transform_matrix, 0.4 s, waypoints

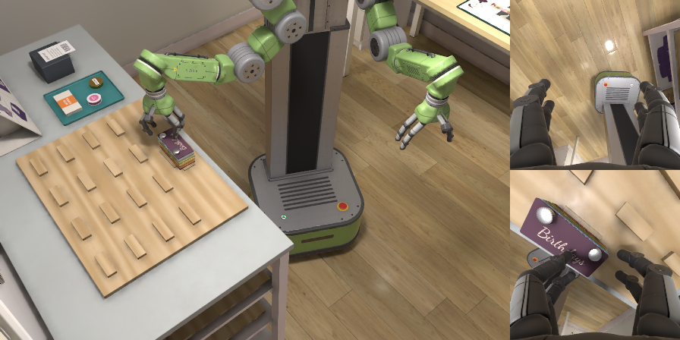R 176 -533 85, 0 0 -100, -39 -92 0, 65, tips 18 -40 147, 18 41 147, -18 40 147, -18 -40 147. L 394 235 98, 0 0 -100, 0 -100 0, 126, tips 18 74 147, 18 -74 147, -18 -74 147, -18 74 147. Base. Camera 1410 -466 1285, -64 11 -76, 20 98 -2
right matrix: 0.920 -0.391 -0.001 0.176 -0.391 -0.920 0.005 -0.533 -0.002 -0.004 -1.000 0.085; gripper: 0.065; thumb: 0.018 -0.040 0.147; index: 0.018 0.041 0.147; middle: -0.018 0.040 0.147; ring: -0.018 -0.040 0.147
left matrix: 1.000 -0.001 -0.001 0.394 -0.001 -1.000 0.001 0.235 -0.001 -0.001 -1.000 0.098; gripper: 0.126; thumb: 0.018 0.074 0.147; index: 0.018 -0.074 0.147; middle: -0.018 -0.074 0.147; ring: -0.018 0.074 0.147
base: 0.000 0.000 0.000

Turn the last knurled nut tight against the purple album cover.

right matrix: 0.920 -0.391 -0.001 0.175 -0.391 -0.920 0.005 -0.529 -0.003 -0.004 -1.000 0.111; gripper: 0.066; thumb: 0.018 -0.042 0.147; index: 0.018 0.041 0.146; middle: -0.018 0.041 0.147; ring: -0.018 -0.040 0.146
left matrix: 1.000 -0.001 0.000 0.394 -0.001 -1.000 0.000 0.235 0.000 0.000 -1.000 0.099
